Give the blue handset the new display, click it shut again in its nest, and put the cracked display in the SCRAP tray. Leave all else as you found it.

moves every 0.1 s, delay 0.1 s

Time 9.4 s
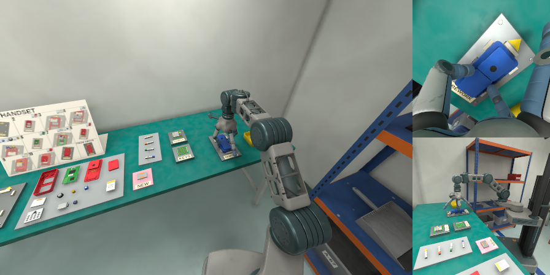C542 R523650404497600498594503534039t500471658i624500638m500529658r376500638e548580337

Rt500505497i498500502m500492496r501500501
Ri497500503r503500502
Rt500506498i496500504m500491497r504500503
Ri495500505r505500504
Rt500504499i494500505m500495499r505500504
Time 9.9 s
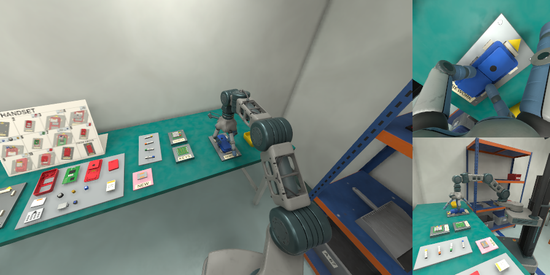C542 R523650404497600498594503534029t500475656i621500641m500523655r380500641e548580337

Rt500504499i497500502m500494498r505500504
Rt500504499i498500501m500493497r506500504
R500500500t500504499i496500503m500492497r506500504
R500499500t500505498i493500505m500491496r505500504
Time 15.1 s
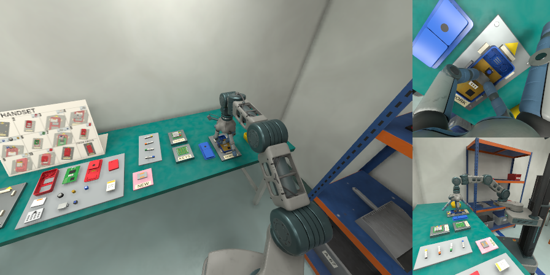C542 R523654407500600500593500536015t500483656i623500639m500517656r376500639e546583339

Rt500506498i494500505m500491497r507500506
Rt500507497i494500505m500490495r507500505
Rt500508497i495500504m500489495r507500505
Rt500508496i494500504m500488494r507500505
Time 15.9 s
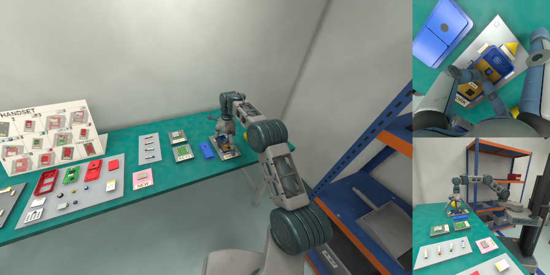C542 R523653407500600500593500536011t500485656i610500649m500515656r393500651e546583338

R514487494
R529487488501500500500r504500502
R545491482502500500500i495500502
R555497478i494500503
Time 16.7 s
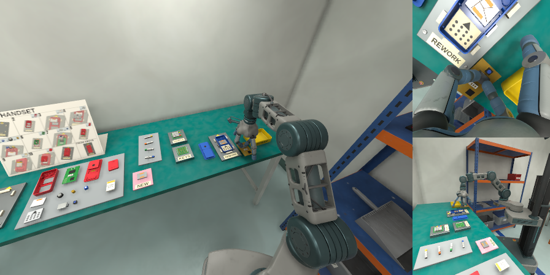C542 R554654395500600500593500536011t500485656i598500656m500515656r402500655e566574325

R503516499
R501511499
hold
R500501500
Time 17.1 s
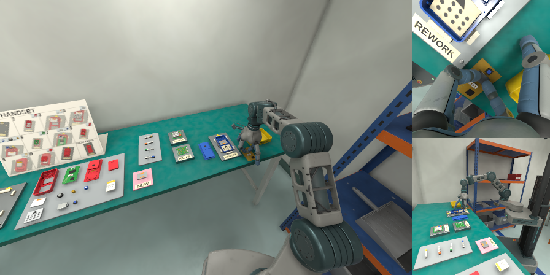C542 R555659394500600500593500536011t500485656i598500656m500515656r402500655e567575326

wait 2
Rt500507496i502500499m500488494r498500499
R500500500t500499499i512500493m500498498r488500494
R500498500t500491501i519500488m500509501r478500486
R499495500t500488502i522500485m500513502r484500490
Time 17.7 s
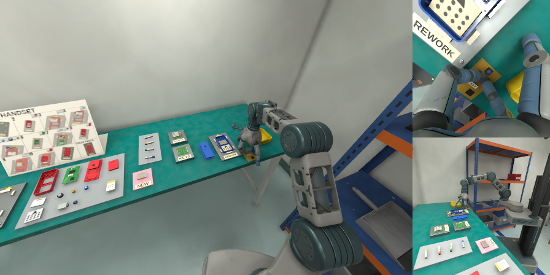C542 R555659394500600500593500536014t500482656i608500650m500516655r391500650e567575326

R498489501500495500500t500490501i516500488r487500490
R496483502501488500500i508500493r491500493
R490480505502478500500t500498500i504500497
R482479508502470499500t500501500m500499499
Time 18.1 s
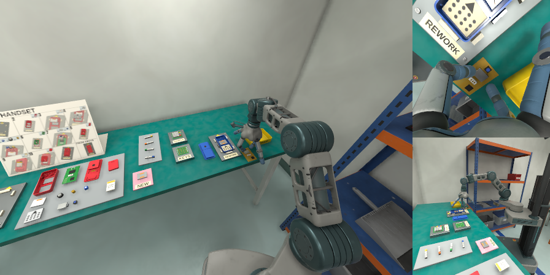C542 R553653395500600501585500552036t500473657i623500639m500527658r377500639e565573325

R475484512503464498500t500503499i500500501m500493498r500500499
R473490513502461498500t500504500i500500499m500496500r499500499
R473495512501460499500t500503499i499500500m500495498r501500500
R473498513500460499500t500501501i500500499m500500501r499500499
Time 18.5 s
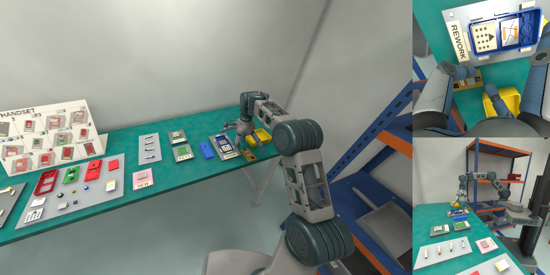C542 R542647400500600504544496590027t500476657i624500638m500523657r376500638e559574328

R472499513499460498500t500502499i499500501m500495498r501500501
R471500514498460498500t500499501i501500499m500502501r499500500e479518518
R470502514498463499500t500500501m500502501e478519521
R473503514498469500500
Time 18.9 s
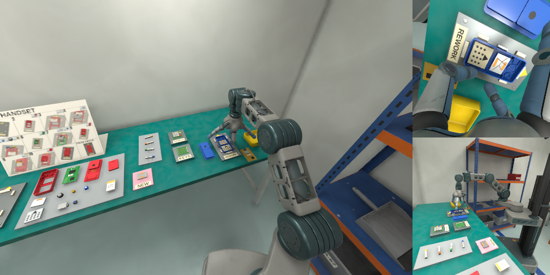C542 R529647406500600502487498599027t500476657i624500638m500522657r376500638e550581336

R478503511498478500500
R485503507499486499500
R492502503
R497501501500498500500
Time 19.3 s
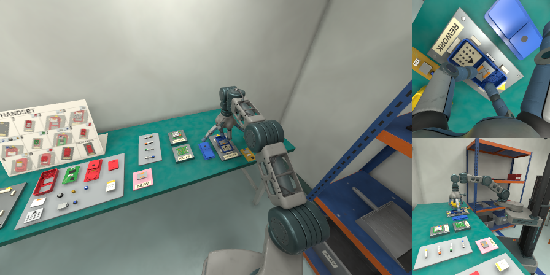C542 R522649409501600500464501593028t500477658i624500638m500523657r376500638e544585341

hold
R501500500
R500501500
R500510500
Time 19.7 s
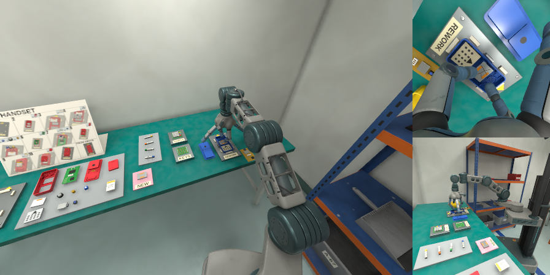C542 R522649409500600500464501593028t500477658i624500638m500523657r376500638e544586341

R500518501501500500500
R500517500
R500510500
R501505500
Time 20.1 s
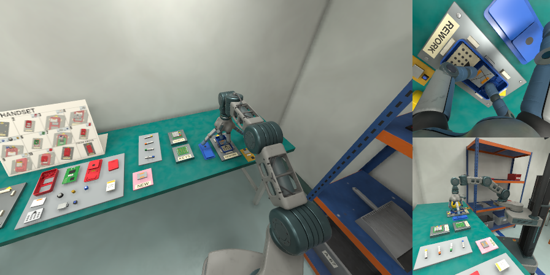C542 R522655410500600500464500593027t500477658i624500638m500523657r376500638e544587341

hold
Rt500499500
Rt500501500m500495500
hold
Rm500495500
Rt500504498i500500501m500495497
Rt500506497i498500502m500492495r503500502
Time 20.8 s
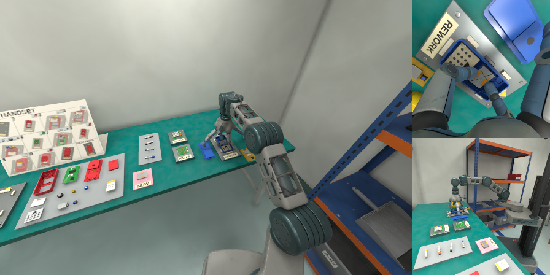C542 R522655410500600501464499593024t500478657i624500638m500521658r376500638e544587341

Ri495500504m500493496r504500504
Rt500504499i493500506m500494498r506500505
Rt500503499i494500505m500495498r507500505
Rt500503499i494500504m500494498r506500505
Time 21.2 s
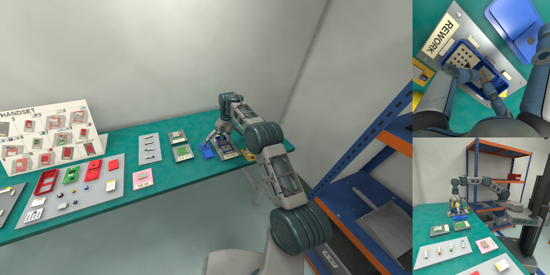C542 R522655410500600501464500593014t500483655i618500643m500516655r382500643e544587341

Ri493500505m500493497r507500505
R500500500t500504498i493500505m500492496r507500505
R500497500t500505498m500491496r506500504
R500489500t500506497i494500504m500490495r507500504
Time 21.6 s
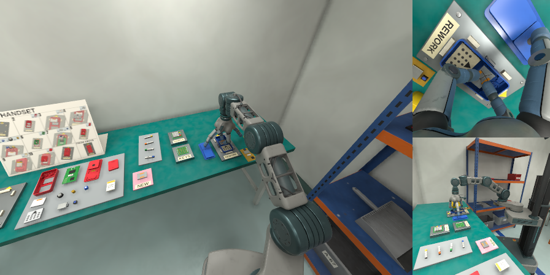C542 R522655409500600500464500593013t500483655i610500649m500516655r390500649e544587341

R502481501t500507497i493500504m500489494r507500504
R515480503505500501500i493500504r507500504
R530483505511500501500i493500504r507500504
R544487506518500500500i494500503r506500503
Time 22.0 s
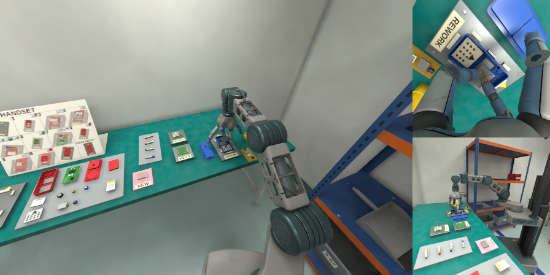C542 R529647411499600508464492593013t500483656i603500653m500516655r398500654e549582336

R549493507522500499500
R553497508518500498500
R554498510509501498500i498500501r502500501e528498489
R549500512497501498500e519512511
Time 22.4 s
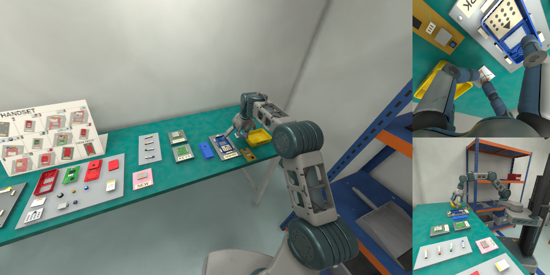C542 R551645416502595532464471589013t500483656i599500655m500516655r402500655e563575325

R544501512488500499500e511520531
R537501510485500500500
R531502508486500501500
R527502506489500501500
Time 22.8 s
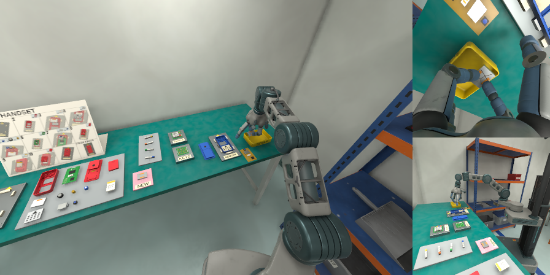C542 R567646420501599513464488592013t500483656i598500656m500516655r403500656e567585339

R523502505492500500500
R517503504496501500500
R511503502
R508503500500500500500
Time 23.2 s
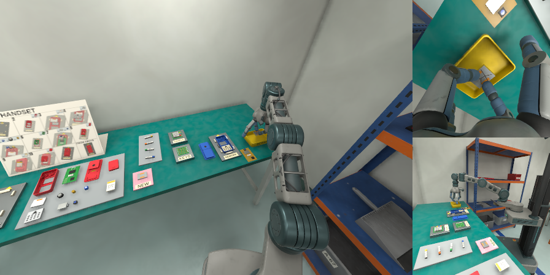C542 R575647421501600505464495593013t500483656i598500656m500516655r403500656e566593347

hold
hold
hold
R500508500499500500500
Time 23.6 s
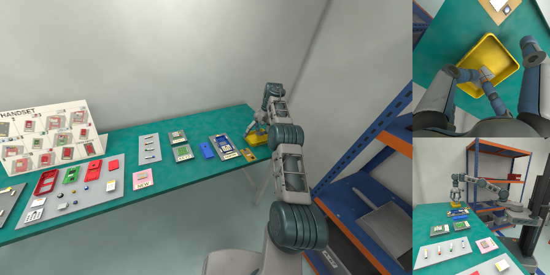C542 R576647421501600505464495593013t500483656i598500656m500516655r403500656e566593347

R500517501498500500500
R500521501e502506502
R500520500499500500500e501499500
R500515499e501497500
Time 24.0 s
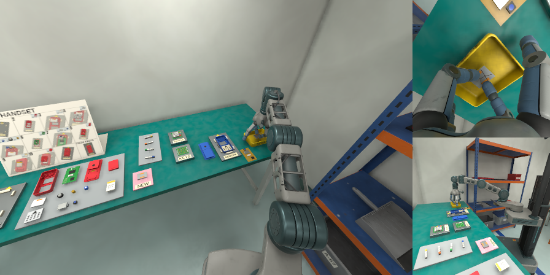C542 R576655421501600503464498593013t500483656i598500656m500516655r403500656e566594348

R499510500e501499500
Re501500500
hold
hold
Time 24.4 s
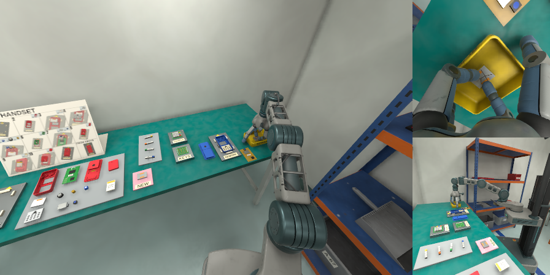C542 R576658421501600503464498593013t500483656i598500656m500516655r403500656e567594348

hold
R500497500t500502498i507500497m500495497r493500496
R500485500t500493501i515500491m500506501r483500490
R498473500t500487502i519500488m500514502r480500488
R490472496502500500500t500487502m500515503r485500490
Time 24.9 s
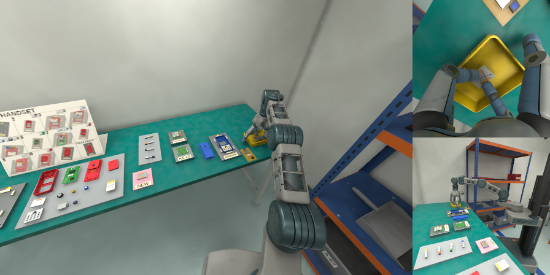C542 R575653421501600503463497593019t500479656i607500650m500517655r392500650e565593348

R481478491503500500500t500493501i511500491r487500490
R476483487506501499500i509500493
R471489487510500499500t500505500m500495500
R469493485513500499500t500505500m500495500
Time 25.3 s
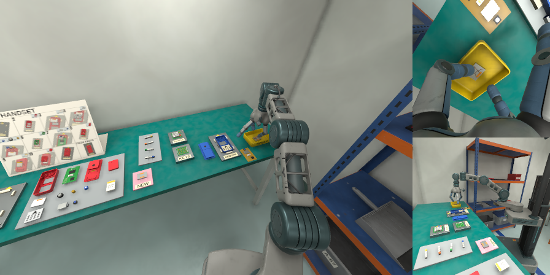C542 R567645418502599510464491593041t500470657i622500640m500530657r377500639e564578337

R469494483516500500500t500505500m500495500
R465495482518500500500t500502499m500497499
R462496480521499501500t500506498i498500502m500491497r502500502
R458498478524499503500t500502500i499500500m500497499r500500499
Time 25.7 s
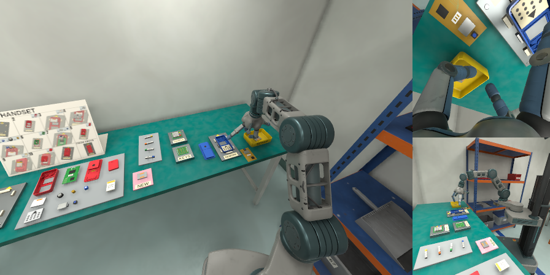C542 R553642411503594535464468588029t500476657i624500638m500524657r376500638e563564316

R454499476525499505500t500505498i498500502m500492497r502500502
R449499475523498506500t500498501i501500499m500504501r499500499
R445499474520497508500m500504502
R444499474512497509500
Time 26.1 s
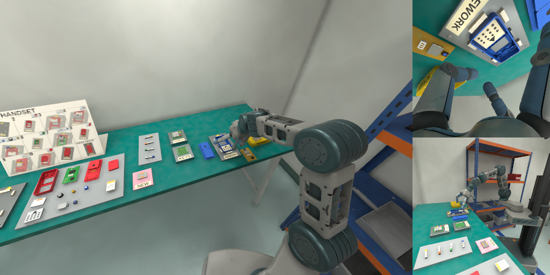C542 R532641402495576565466437570022t500478656i623500639m500520656r377500639e561558300

R444499475505497509500
R444499476500496508500
R444500476498496508500m500501500
R444500476497496508500
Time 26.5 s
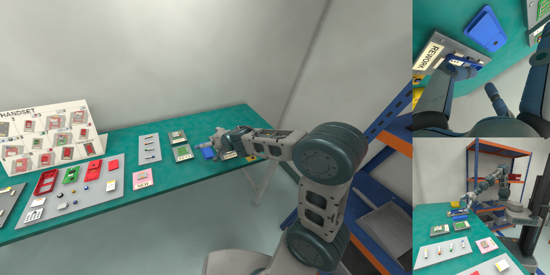C542 R508640391483569570472428564027t500477657i624500638m500523657r376500638e555557297

R444501476496496508500
R444500475496496508500
R445500476496496508500
R444501476493496506500
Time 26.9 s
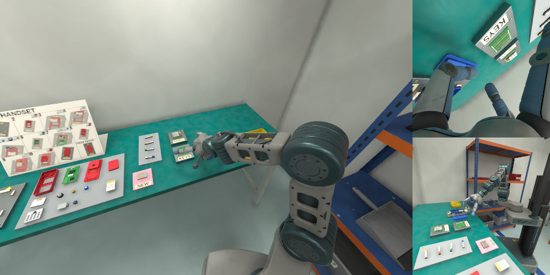C542 R484640380470570565477429566028t500477657i624500638m500524657r376500638e547557297

R444502476488497503500
R444501477482497498500
R444502478477498493500
R445502480474498489500e446518526
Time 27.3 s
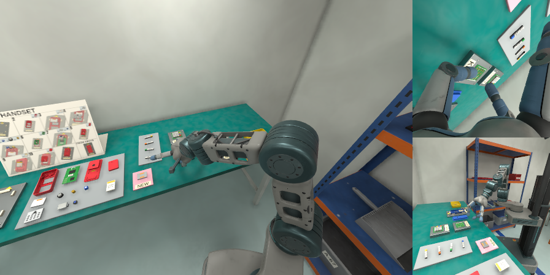C542 R460641369468582548475444579028t500477657i624500638m500524657r376500638e532560302

R447503480474499486500e437525528
R451505481477499485500
R452507482480499485500
R455510482484500487500
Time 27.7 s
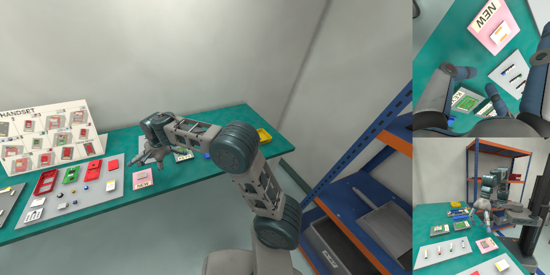C542 R438643359486598515466481592028t500477657i624500638m500524657r376500638e503571313

R459513483489500489500
R471514487494500493500
R483514493
R494508498
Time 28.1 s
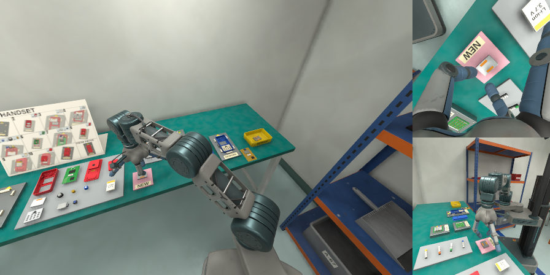C542 R424649352501600500465500594028t500477657i624500638m500524657r376500638e485582315

hold
hold
hold
hold
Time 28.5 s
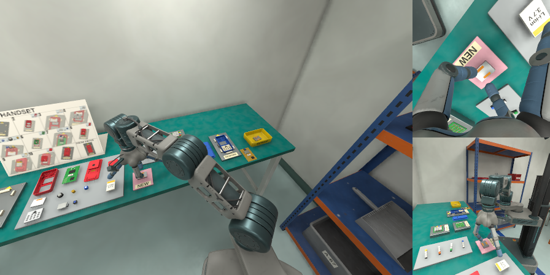C542 R422650352500600501465500594028t500477657i624500638m500524657r376500638e484582315

hold
R498505501
R497510502499499500500
R497512501
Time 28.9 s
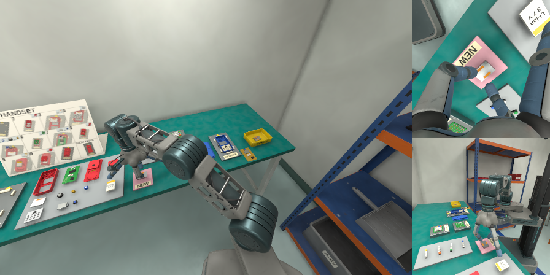C542 R422651352500600500465500594028t500477657i624500638m500524657r376500638e484583316

R498511501
R499509500
R500509500
hold
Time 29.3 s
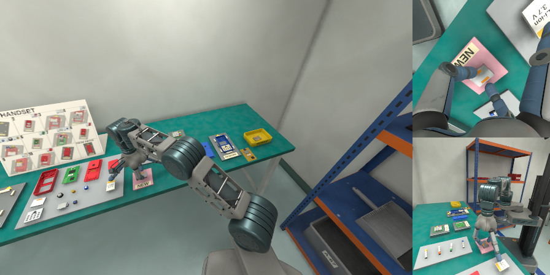C542 R421656352500600500464500593028t500477657i624500638m500524657r376500638e483585316

hold
hold
R500500500t500504500m500495500
hold
Rt500499500m500499500
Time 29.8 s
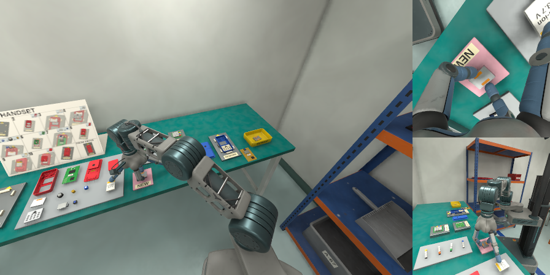C542 R421657352500600500464500593025t500478657i624500638m500522658r376500638e483585316

Rt500503498i499500501m500494497r501500501
Rt500505498i497500503m500492496r503500503
Rt500506498i496500504r504500504
Ri496500504r504500504
Ri496500503m500495498r504500503
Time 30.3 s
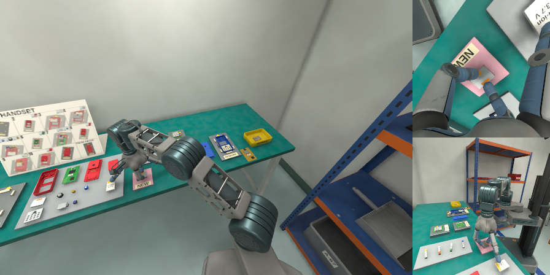C542 R421657352500600500464500593016t500482656i621500641m500517655r379500641e483585316

Rt500503499i496500503m500495498r503500503
Ri496500503m500494498r504500503
Rt500503499i493500505m500493497r506500504
R500501500t500504498i493500505m500492496r505500504
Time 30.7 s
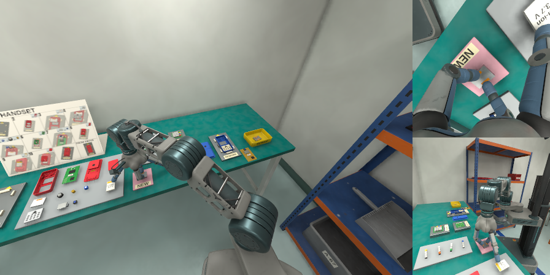C542 R421657353500600500464500593013t500483655i615500646m500516655r385500646e483585316

R500499500t500505497i493500505m500491495r507500505
R500498500t500506497i493500505m500490495r507500505
R500497500i493500504m500489494r504500502
R502492501501500500500r503500501
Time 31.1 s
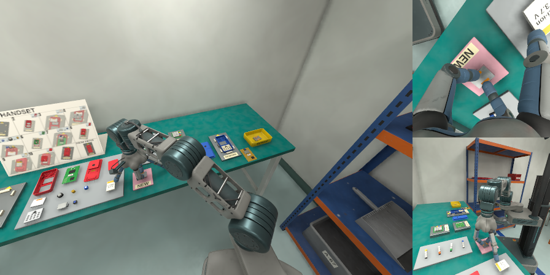C542 R421656352500600500464500593013t500483655i606500652m500516655r392500651e483585316

R505484502501500501500r503500501
R514477506504500504500i496500502r506500503
R527473514508500508500i495500502r508500504
R538475519513500512500
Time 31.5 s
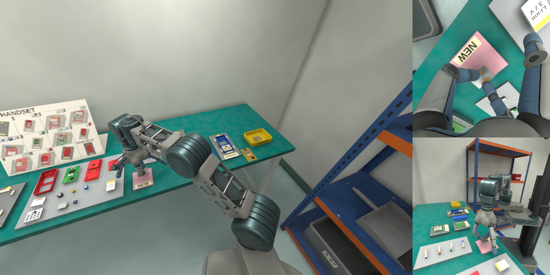C542 R427647356494600506464492593013t500483655i601500654m500516655r398500654e493577315

R543481520516500515500i496500502
R545487521520500516500
R547491522523501516500
R550494523525501514500
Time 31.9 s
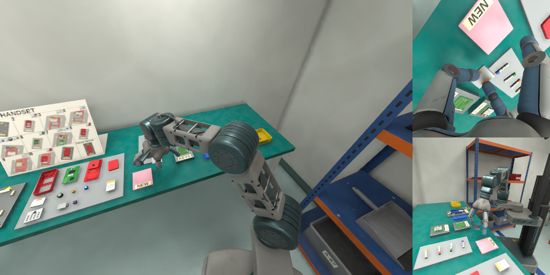C542 R445641366472590534471458586013t500483655i597500656m500515655r402500655e522564307

R552496525525502511500
R553498526522502507500
R552499527517502502500
R551499528508503496500
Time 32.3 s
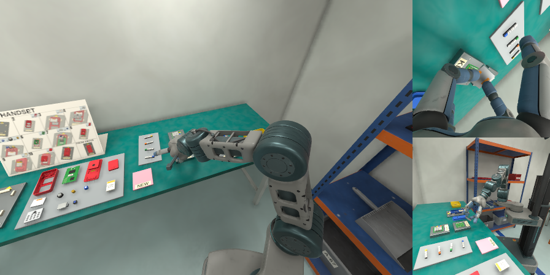C542 R467639378464571561479430569013t500483655i597500656m500515655r402500655e540559300

R551500529498504490500
R551500530489503487500
R551501531481502485500
R549502531476502485500e498514535
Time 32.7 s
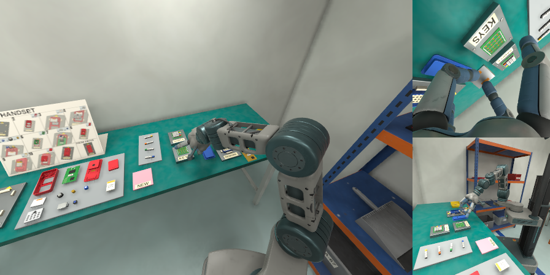C542 R490640391479583552470444578013t500483655i597500656m500515655r402500655e545559306

R545503529474501486500
R543504527475500489500
R540506526477500492500
R540510524480501494500
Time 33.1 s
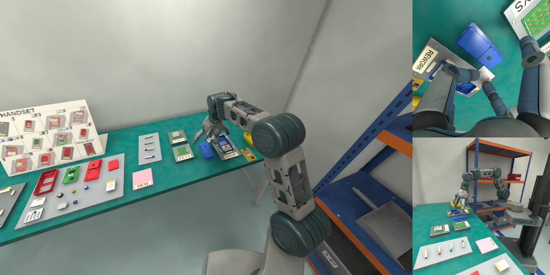C542 R511642403496599515464485592013t500483655i597500656m500515655r402500655e542569325

R539514522483501495500
R531516518489500497500
R519517511495500499500
R509513504498500499500
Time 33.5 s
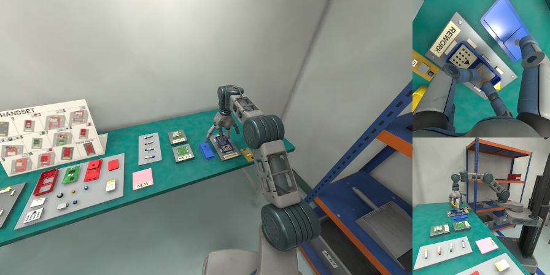C542 R522648409500600500464500593013t500483655i597500656m500515655r402500655e542580339

hold
hold
hold
hold
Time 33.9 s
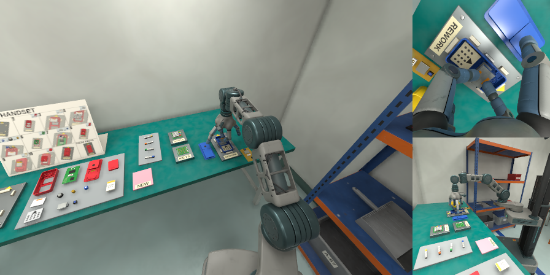C542 R523650409500600500464501593013t500483655i597500656m500515655r402500655e541581340

R499506500
R499511500
R500512500
R500509500
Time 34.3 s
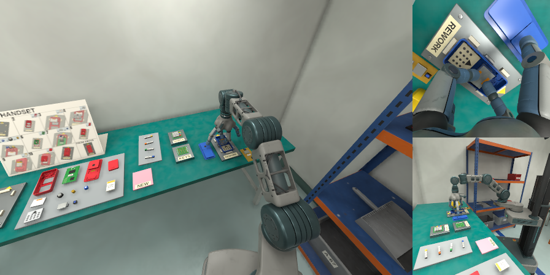C542 R522653409501600500464501593013t500483655i597500656m500515655r402500655e542581340

R500506500
R500505500
hold
hold
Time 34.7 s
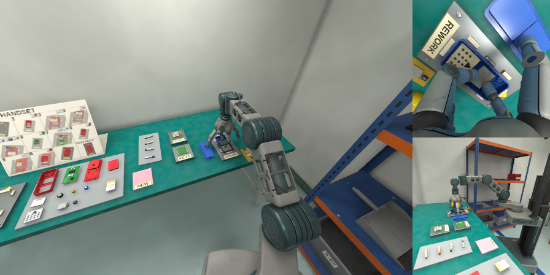C542 R522655410500600500464500593013t500483655i597500656m500516655r402500655e542582341

hold
R500501500
Rt500503499i507500496m500494497r494500497
Rt500498501i517500490m500502500r485500492
R500499500t500493502i520500488m500508502r478500486
R500495500t500492502i515500490m500509502r483500488
R501489499501502501500t500493502i513500490m500507502r490500492
